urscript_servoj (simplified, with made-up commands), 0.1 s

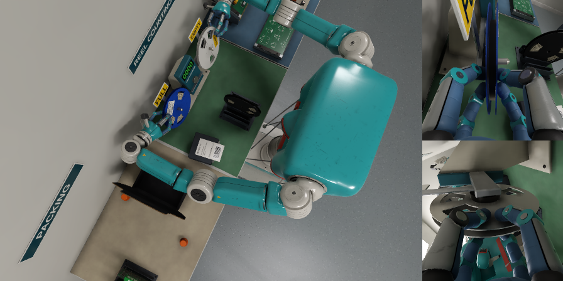R joints 55 33 -14 28 112 -102 146, 560 -256 168, -8 97 -24, -90 -18 -40, 14, tips 0 -12 123, 13 0 122, 0 15 123, -16 0 123. L joints 63 29 -23 36 -75 98 -113, 579 176 199, -17 -86 -47, -47 -35 81, 14, tips 0 13 122, 14 0 123, 0 -14 123, -14 0 122. Torso joints 494. Base. Camera 310 336 1279, 6 -13 -99, -91 -41 0
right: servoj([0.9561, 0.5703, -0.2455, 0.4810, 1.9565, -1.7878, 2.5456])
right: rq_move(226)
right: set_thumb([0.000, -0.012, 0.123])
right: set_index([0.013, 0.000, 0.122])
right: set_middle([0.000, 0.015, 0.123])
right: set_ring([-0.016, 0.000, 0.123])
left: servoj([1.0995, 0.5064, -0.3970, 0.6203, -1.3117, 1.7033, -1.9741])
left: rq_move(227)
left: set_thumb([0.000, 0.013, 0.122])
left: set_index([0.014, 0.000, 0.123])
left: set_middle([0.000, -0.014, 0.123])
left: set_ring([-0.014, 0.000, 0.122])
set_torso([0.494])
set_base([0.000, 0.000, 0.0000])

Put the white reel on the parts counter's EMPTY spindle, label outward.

right: servoj([0.9567, 0.5702, -0.2454, 0.4793, 1.9563, -1.7866, 2.5449])
right: rq_move(218)
right: set_thumb([0.000, -0.014, 0.123])
right: set_index([0.015, 0.000, 0.122])
right: set_middle([0.000, 0.018, 0.123])
right: set_ring([-0.018, 0.000, 0.123])
left: servoj([1.0991, 0.5063, -0.3972, 0.6207, -1.3128, 1.6999, -1.9738])
left: rq_move(220)
left: set_thumb([0.000, 0.015, 0.122])
left: set_index([0.016, 0.000, 0.123])
left: set_middle([0.000, -0.017, 0.123])
left: set_ring([-0.016, 0.000, 0.122])
set_base([0.000, 0.000, 0.0001])
